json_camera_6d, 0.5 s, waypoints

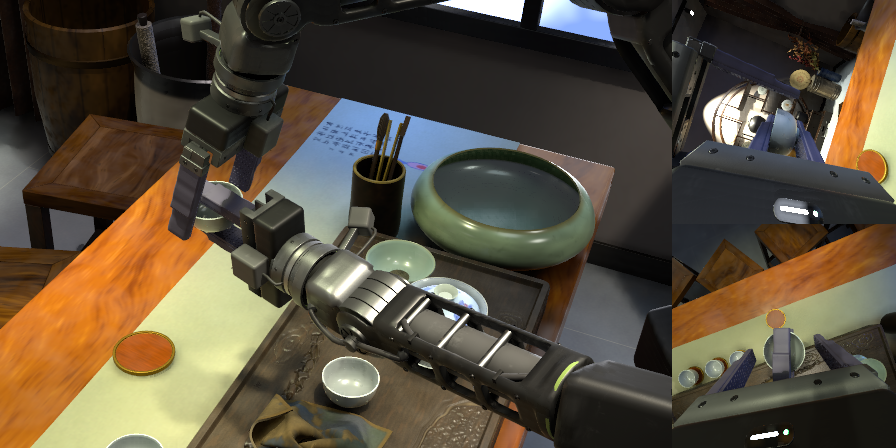R -133 -25 1079, -28 70 66, 50 -48 72, 100. L -151 -24 1100, -74 -42 52, 3 76 65, 33. Camera 865, 6 -81 -58
{"right": {"position": [-0.133, -0.025, 1.079], "rotation": [-0.819, -0.532, 0.214, 0.499, -0.479, 0.722], "gripper": 0.100}, "left": {"position": [-0.151, -0.024, 1.100], "rotation": [0.672, -0.499, 0.548, 0.028, 0.756, 0.654], "gripper": 0.033}}

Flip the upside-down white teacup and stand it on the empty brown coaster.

{"right": {"position": [-0.133, -0.025, 1.078], "rotation": [-0.819, -0.533, 0.213, 0.500, -0.479, 0.722], "gripper": 0.100}, "left": {"position": [-0.152, -0.025, 1.100], "rotation": [0.670, -0.401, 0.625, -0.056, 0.813, 0.580], "gripper": 0.000}}
